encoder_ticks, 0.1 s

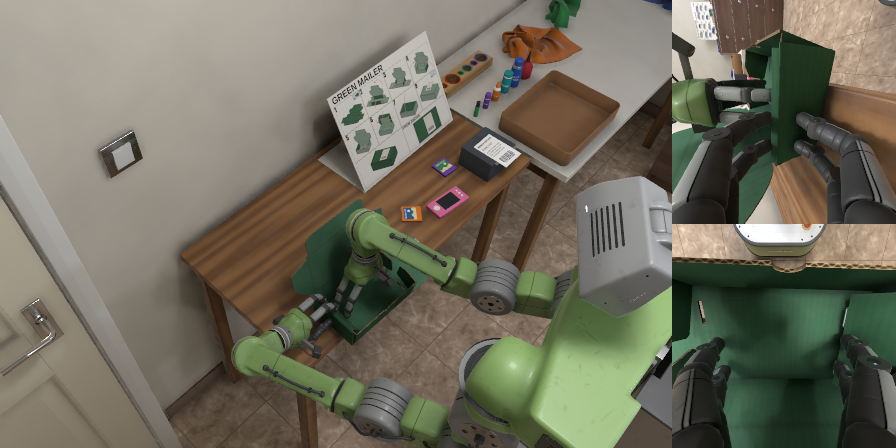R joints -23 6 59 45 56 -141 -13, 528 -3 817, 0 3 -100, -1 100 3, 126, tips 18 -74 147, 18 72 147, -18 69 149, -18 -74 147. L joints 17 2 61 25 110 -129 -52, 544 111 839, 3 -90 -43, -1 43 -90, 25, tips 19 21 146, 18 -20 147, -18 -21 147, -18 21 147. Torso joints 619. Base. Camera -10 659 2182, 42 -45 -79, -72 -69 0
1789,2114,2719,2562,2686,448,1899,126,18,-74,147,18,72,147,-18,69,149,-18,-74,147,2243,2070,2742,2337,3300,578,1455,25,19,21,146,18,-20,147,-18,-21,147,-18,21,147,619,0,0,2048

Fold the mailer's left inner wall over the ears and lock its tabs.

1773,2131,2708,2551,2682,458,1907,126,18,-74,146,18,96,135,-18,99,132,-18,-74,147,2235,2067,2733,2339,3301,593,1446,10,19,18,146,18,-17,145,-18,-15,145,-18,15,146,619,0,0,2048
